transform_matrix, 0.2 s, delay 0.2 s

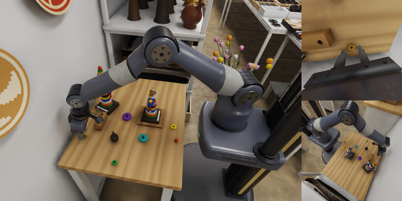R 683 169 32, 17 3 -98, -17 98 0, 38. Base. Camera 310 577 677, 12 -72 -68, -98 -19 2
matrix: -0.969 -0.174 0.174 0.683 -0.171 0.985 0.032 0.169 -0.177 0.001 -0.984 0.032; gripper: 0.038
base: 0.000 0.000 0.000

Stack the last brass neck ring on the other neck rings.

matrix: -0.969 -0.174 0.175 0.683 -0.171 0.985 0.032 0.168 -0.178 0.001 -0.984 0.015
